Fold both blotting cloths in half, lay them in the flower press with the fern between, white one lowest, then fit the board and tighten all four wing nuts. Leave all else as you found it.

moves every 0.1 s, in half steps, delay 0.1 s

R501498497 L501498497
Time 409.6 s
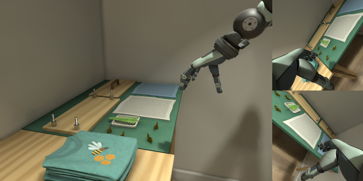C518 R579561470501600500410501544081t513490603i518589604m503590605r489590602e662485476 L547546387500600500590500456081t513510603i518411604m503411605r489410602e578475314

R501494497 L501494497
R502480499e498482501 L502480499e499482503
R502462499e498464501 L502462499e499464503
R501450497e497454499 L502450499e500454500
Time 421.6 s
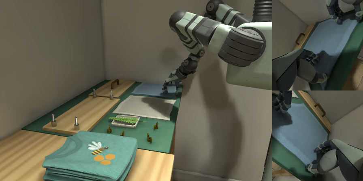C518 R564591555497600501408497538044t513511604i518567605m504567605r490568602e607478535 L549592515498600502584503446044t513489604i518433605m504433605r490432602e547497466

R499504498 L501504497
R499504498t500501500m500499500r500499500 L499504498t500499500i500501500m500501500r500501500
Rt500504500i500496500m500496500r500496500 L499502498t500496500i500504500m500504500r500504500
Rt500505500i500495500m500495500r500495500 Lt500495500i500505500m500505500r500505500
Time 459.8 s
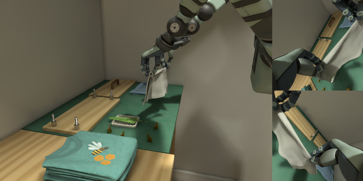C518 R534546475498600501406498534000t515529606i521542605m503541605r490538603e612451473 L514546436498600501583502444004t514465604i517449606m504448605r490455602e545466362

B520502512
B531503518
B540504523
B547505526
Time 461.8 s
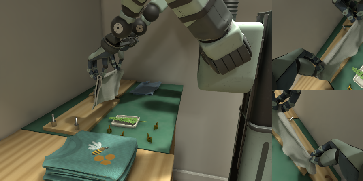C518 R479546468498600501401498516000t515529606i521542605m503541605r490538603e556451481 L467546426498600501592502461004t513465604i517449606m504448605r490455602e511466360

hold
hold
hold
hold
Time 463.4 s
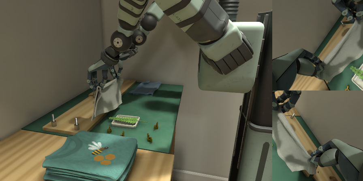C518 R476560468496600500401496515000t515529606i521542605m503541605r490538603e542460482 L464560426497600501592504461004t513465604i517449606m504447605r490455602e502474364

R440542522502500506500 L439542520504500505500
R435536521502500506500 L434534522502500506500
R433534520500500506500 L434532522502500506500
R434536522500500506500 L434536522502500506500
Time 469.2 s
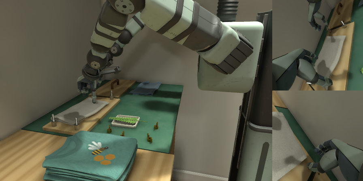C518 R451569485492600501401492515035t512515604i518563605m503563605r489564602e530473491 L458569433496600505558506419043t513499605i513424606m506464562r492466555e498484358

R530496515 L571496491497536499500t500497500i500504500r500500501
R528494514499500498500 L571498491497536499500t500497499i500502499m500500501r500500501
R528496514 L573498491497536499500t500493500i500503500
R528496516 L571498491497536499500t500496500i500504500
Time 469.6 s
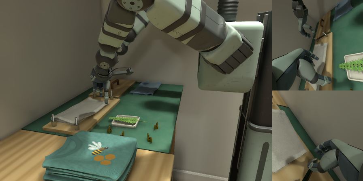C518 R456568488493600501401493515035t512515604i518563605m503563605r489564602e533470493 L471569432498600504537505407038t513496605i513426605m505464562r492466556e501483352

R530496515 L571496493496536499500t500497500i500505500
R530496515499498498500 L571496493495536497500t500496500
R528494516 L571498491497536499500t500493500i500505500
R528496514499500498500 L571498491497536499500t500491500i500505500e508502487
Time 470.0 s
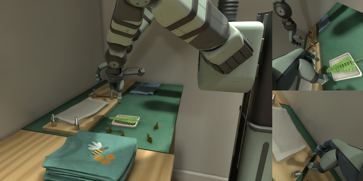C518 R462567491494600501401494514035t512515604i518563605m503563605r489564602e536467496 L486568430499600503511503401031t513491605i513432605m505464562r492466556e504481348

R528494514 L573498491496536499500t500492500i500505500
R532494515 L571498491496534499500t500497500i500505500
R545494523499500498500 L567504493497532499500t500497500i500505500
R561492533499498496500 L561512495497530499500t500496500i500505500
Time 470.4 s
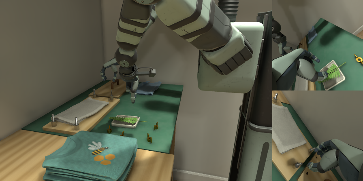C518 R469566494495600501401495515035t512515604i518563605m503563605r489564602e540464499 L501568428500600501485501401021t513484605i513438605m505464562r492466556e506480347

R579490541501498496500 L539524498498520501500t500495499i500504499r500500499
R593488547501500496500 L517534501t500499500i500501500
R598486550499500496500 L504538501t500498500i500502500
R593486547498498494500 L500536500t500493499i500508499m500500499r500500499
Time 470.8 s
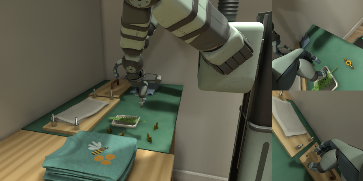C518 R490563505498600500401498514035t512515604i518563605m503563605r489564602e553457508 L506576428500600500477500403015t513480605i513442605m506464562r492466555e502483350

R576490540 L502528499t500499500i499500500m499500500r500500501
R556494528501500496500 L502520499i500498500r500500501
R530496513 L500510500m500500501
hold
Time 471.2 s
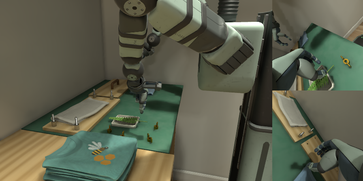C518 R499562510500600500401500513035t512515604i518563605m503563605r489564602e563455514 L506580428500600500477500403014t513479605i513442605m505464562r492466556e500486351

R502498499500500500500
Lt500501500
hold
L504502501t500499500i500501500
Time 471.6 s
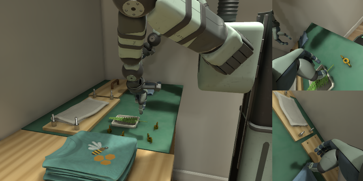C518 R499562510500600500401500513035t512515604i518563605m503563605r489564602e563455514 L506580428500600500477500403015t513480605i513441605m505464563r492466556e500486351

L508514499t500496500i500502500m500500499
L515528499t500491498i500507499m500500498r500500498
L515538501t500499500i500502500m500499500r500500499
L511542503502500499500t500497499i500503499m500499500
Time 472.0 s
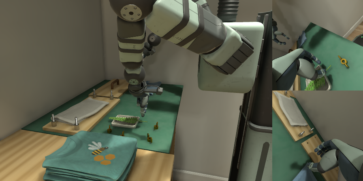C518 R499562510500600500401500513035t512515604i518563605m503563605r489564602e563455514 L508585428500600500477500403007t513474604i513446605m505464561r492466554e497489353

R502500499 L506540500t500503501i500498501m500500501r500500501
L504532499
L502518499
hold
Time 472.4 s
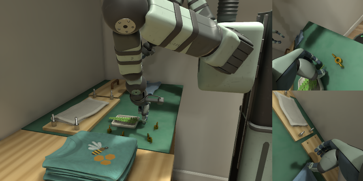C518 R499562510500600500401500513035t512515604i518563605m503563605r489564602e563455514 L509592428500600500477500403011t513477605i513444606m505463562r492466555e495494355

hold
hold
Lt500496500i500505500
Lt500494500i500506500
Li500506500
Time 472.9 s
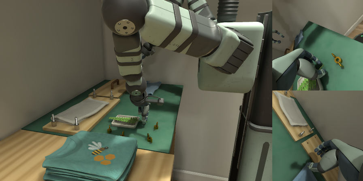C518 R499562510500600500401500513035t512515604i518563605m503563605r489564602e563455514 L509592428500600500477500403007t513474605i513447606m505463562r492466555e495494355

Lt500495500i501507500
Lt500495500i501507500
Lt500495500i501507500
Lt500495500i501506499
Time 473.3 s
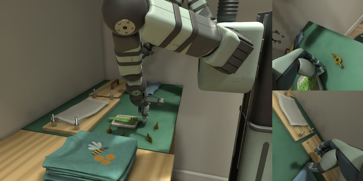C518 R499562510500600500401500513035t512515604i518563605m503563605r489564602e563455514 L509592428500600500477500403000t513469605i514454606m505463562r492466555e495494355

Lt500495500i500504499
Lt500495498i500506498
Lt501491496i501509497m500500497r500500498
L502488499
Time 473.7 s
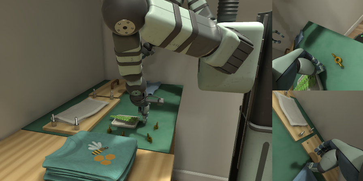C518 R499562510500600500401500513035t512515604i518563605m503563605r489564602e563455514 L509592428500600500477500403000t512468605i514456606m505463562r492466555e495494355

L504466499t501491497i502510497r500500497e513480487
L504444499m500500497e522466482
L502434499r500500498e527456481
L502430499e532454481
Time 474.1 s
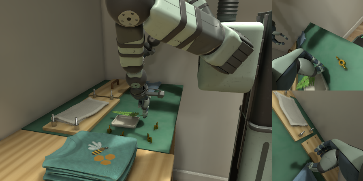C518 R499562510500600500401500513035t512515604i518563605m503563605r489564602e563455514 L509582428500600500477501403000t512468605i515457606m505463558r492466552e499488351

L502428499498500501500t502491497m500500497r500500498e534456482
L501432497
L502442499
L502460499i500508497m500499498r500499498
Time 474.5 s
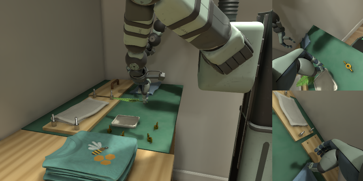C518 R499562510500600500401500513035t512515604i518563605m503563605r489564602e563455514 L509567428500600500477500403000t512468605i515457606m505463555r492466550e506479347

L502482499
hold
hold
hold
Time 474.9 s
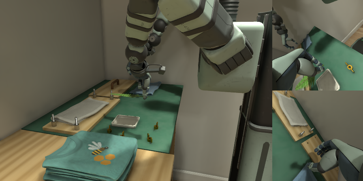C518 R499562510500600500401500513035t512515604i518563605m503563605r489564602e563455514 L509566428500600500477500403000t512467605i514457606m505462554r492465549e507478347

hold
L492498509500490500500
L480498517500482500500
L470498525500474500500
L463498527500470500500
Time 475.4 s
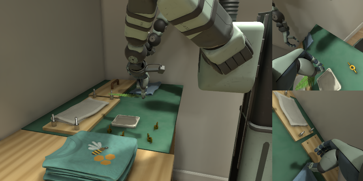C518 R499562510500600500401500513035t512515604i518563605m503563605r489564602e563455514 L505565431500600500489500401000t512467605i514457606m505462554r492465549e506477350

L461496530501468502500
L461496530501468502500
L461496530501466502500t503491497r500499499
L461498530502466499500
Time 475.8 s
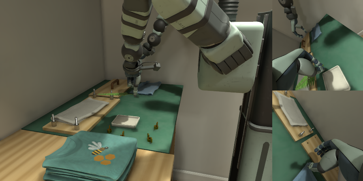C518 R499562510500600500401500513035t512515604i518563605m503563605r489564602e563455514 L497565437500600500510500400000t512467605i514457606m505462554r492465549e504475356

L464498531502468499500
L461496530501468502500
L461496530501466502500
L463496529500466500500
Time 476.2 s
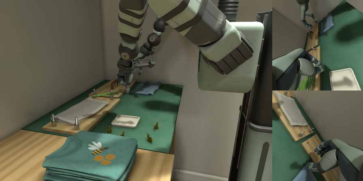C518 R499562510500600500401500513035t512515604i518563605m503563605r489564602e563455514 L488565443500600500534500406000t513467605i514457606m505462554r492464548e502474365

L463496529500468500500
L461498530500468500500
L461498530501468502500
L461496530501468502500
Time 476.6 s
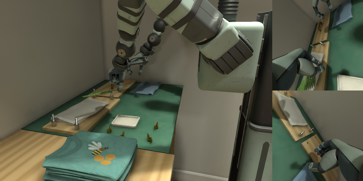C518 R499562510500600500401500513035t512515604i518563605m503563605r489564602e563455514 L479564449500600500556500417000t513467605i514457606m505462554r492464548e501472376

L461496530500466500500e493504551
L461498530500466500500
L463498529503468501500
L463496527501468502500
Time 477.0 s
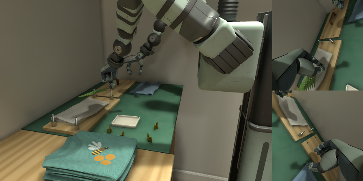C518 R499562510500600500401500513035t512515604i518563605m503563605r489564602e563455514 L470564456500600500574500433000t513467605i514457606m505462554r492464548e501473387

L461496528500468500500
L461496530500468500500
L461498530500466500500
L463496529501466502500
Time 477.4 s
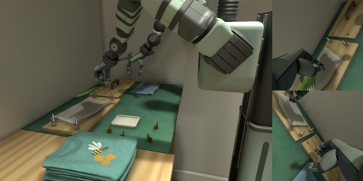C518 R499562510500600500401500513035t512515604i518563605m503563605r489564602e563455514 L460564463501600500590499456000t513467605i514457606m505462554r492464548e501475399

L463496527501468502500
L461498528500468500500
L461500528500468500500
L464504526501470502500
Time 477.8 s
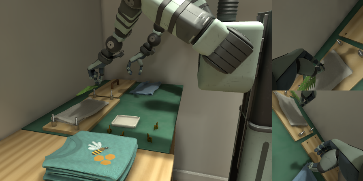C518 R499562510500600500401500513035t512515604i518563605m503563605r489564602e563455514 L451564469500600500598500479000t513467605i514457606m505462554r492464548e503480411

L473524521501476502500
L483548514502484499500
L493562504t501491497
L497564499501498502500
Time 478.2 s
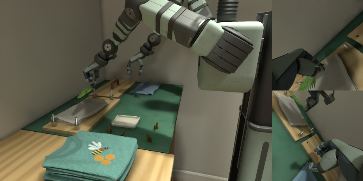C518 R499562510500600500401500513035t512515604i518563605m503563605r489564602e563455514 L447573473501600500600499491000t513467605i514457606m505462554r492464548e502490420

L501564496
L501562497
L502550499
L501536497t501493498i501506498
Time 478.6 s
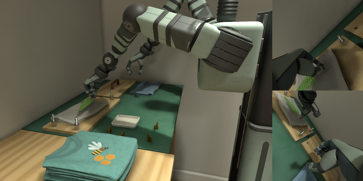C518 R499562510500600500401500513035t512515604i518563605m503563605r489564602e563455514 L447585473500600500600500492000t513467605i514456606m505462554r492464548e501498422

L503518497t500498499i500502499
L501504497t500501500i500499500
hold
Lt500501500
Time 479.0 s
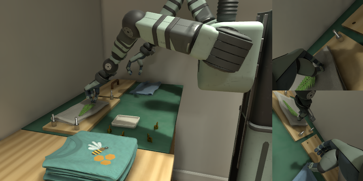C518 R499562510500600500401500513035t512515604i518563605m503563605r489564602e563455514 L447588473500600500600500492000t513469605i514455606m505462554r492464548e500500423

Lt500501500i500499500
Lt500503500i499497500
Lt501507500i499491500m500500502r500501502
Lt500509500i499490500m500499503r500501504
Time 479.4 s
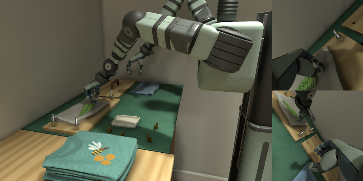C518 R499562510500600500401500513035t512515604i518563605m503563605r489564602e563455514 L447588473500600500600500492000t513471605i513453606m505462554r492464548e500500423

Lt500506500m500501505r500502505
Lt500502500m500500504r500501505
Li500499500m500502504
L501494497m500501503r500500502
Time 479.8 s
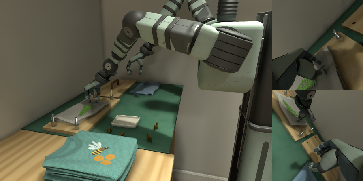C518 R499562510500600500401500513035t512515604i518563605m503563605r489564602e563455514 L447588473500600500600500492011t513477605i513445606m506463559r492466553e500500423

L501478497t500502500i500498500m500501503
L503458497t500501500i500499500r500500501
L503436497t500504500i500496500
L503424497t500501500i500499500
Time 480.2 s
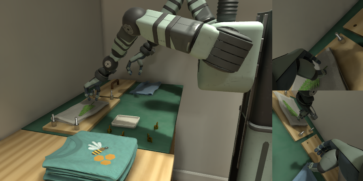C518 R499562510500600500401500513035t512515604i518563605m503563605r489564602e563455514 L447582473500600500600500492012t513478605i513443606m506464562r492466555e501494421

L501430496t500503500i500497500
L501450497t500505500i500495500
L501474497
hold
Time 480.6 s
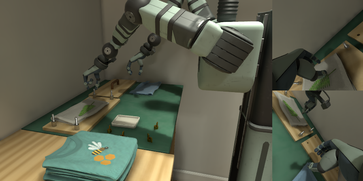C518 R500562510500600500401500513035t512515604i518563605m503563605r489564602e563455514 L447569473500600500600500492018t513482605i513439606m506464562r492466555e503487420

hold
hold
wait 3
L503500495
hold
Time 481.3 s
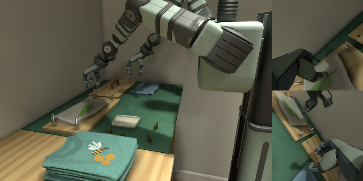C518 R499562510500600500401500513035t512515604i518563605m503563605r489564602e563455514 L447569472500600500600500492021t513484605i513437606m506464562r492466555e503487420

L501498496
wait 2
Lt500501500i500499500m500500501
Lt500506501i500492501m499499510r500501504
Lt500516501i502483501m498492527r499499521
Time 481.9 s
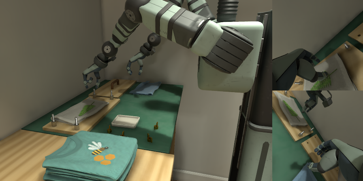C518 R499562510500600500401500513035t512515604i518563605m503563605r489564602e563455514 L447569472500600500600500492027t513488605i513432607m505464568r492467558e503487419

Lt500522499i504478499m498468539r498477542
Lt500520497i505483497m498449531r498454542
Lm500461517r499446525
Lm501477502r500467506
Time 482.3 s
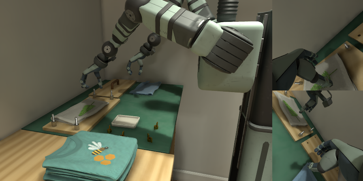C518 R499562510500600500401500513035t512515604i518563605m503563605r489564602e563455514 L447569472500600500600500492080t513509603i518415605m503418606r490420604e503487419

Lm500489500r500483498
Lt500501500i500496499m500493499r500493499
hold
Lr500498500
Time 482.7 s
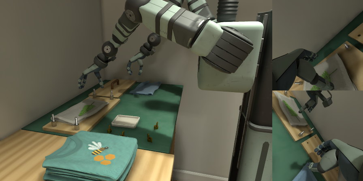C518 R499562510500600500401500513035t512515604i518563605m503563605r489564602e563455514 L447569472500600500600500492081t512511603i518413605m503411605r490410602e503487419

hold
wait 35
R482502502500498500500i500501500 L504500499500502500500t500498501i500501500m500502500r500502500
R458504506501496502500t500499500i500502500m500501500r500501500 L508500499t500494501i500502500
R432508512501494502500 L511500501500504500500i500504500m500505500r500505500e496504495
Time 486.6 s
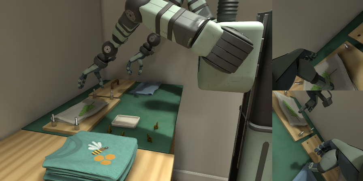C518 R497563511500600500401500512035t512515604i518563605m503563605r489564602e560456515 L447569472500600500600500491081t512510603i518413605m503411605r490411602e503487419

R416512515501494502500t500498500m500502500r500502500 L513500502501506502500t500494501i500503500m500506500r500505500
R408512515501494502500i500501500 L514502504501506502500t500494500i500501499m500506500
R408512514501492502500i500501500 L516500503501506502500t500494500i500500498m500506500r500505500
R408512514501492502500t501498500i500502500m500501500r500502500 L518500503501508502500t500495500i500502498m500506500r500507500
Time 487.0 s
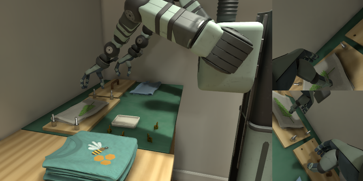C518 R478566514499600500400499508039t512514604i518565605m503565605r489566602e548464515 L449570474499600500599501487070t513502604i517421607m503418605r490416602e503487418

R408512515501494502500 L516500503501506502500t500494500i500504498m500506500r500510500
R408510515501492502500m500502500 L516500503500506500500t500494500i500507499m500505500r500510500
R414510514501492504500t500499500i500501500r500501500 L516500503500506500500t500494500i500505500m500505500r500504500
R432508512t500499500 L511500501501506502500t500495500i500506500m500505500r500504500
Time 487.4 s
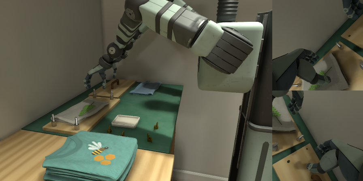C518 R456569518498600500400498501042t513512604i518567605m503567605r489567602e537475515 L453570475498600500598502482055t513494604i517427605m504425605r490428602e503486418

R454504507501496502500t500499500 L508500499t500495500i500506500m500505500r500504500
R477500501 L506498498m500505500
Li500502500m500501500
Lt500493500i500503500m500502500
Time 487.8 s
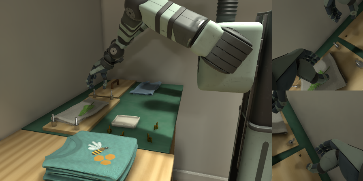C518 R449570519498600500400498499043t513512604i518567605m503567605r489568602e533480514 L454570475497600501598503480046t513490604i517432605m504430605r490431602e503485418

Lt500501500i500501500m499500500
Lt500501500i501500500m500502500
Li500499500
R501498497
R501496496
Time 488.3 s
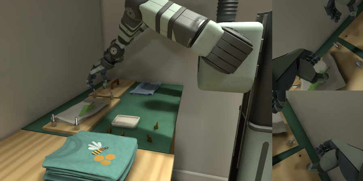C518 R449570519497600500400497499043t513511604i518567605m503567605r489568602e533480514 L454570475497600501598503480044t512489604i518433605m503432605r490432602e503485418

hold
hold
hold
B498499496
B491497485
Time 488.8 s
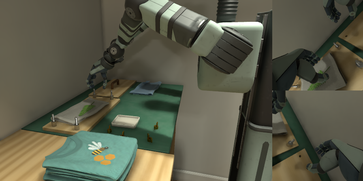C518 R449570519497600500400497500043t513511604i518567605m503567605r489568602e534480515 L454570475497600501598503480044t512489604i517433605m504432605r490432602e504485418

B481494469
R509496501 B472492453
B465490441
B460489433
